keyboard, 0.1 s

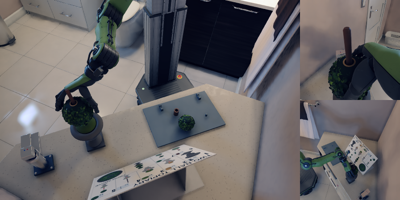R -254 619 385, -4 81 -58, -100 1 8, 96, tips 15 -22 118, 21 116 118, 4 116 119, -12 117 116. Base. Camera 896, 1 82 57, 100 -1 0

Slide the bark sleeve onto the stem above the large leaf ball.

> r5 w3 e1
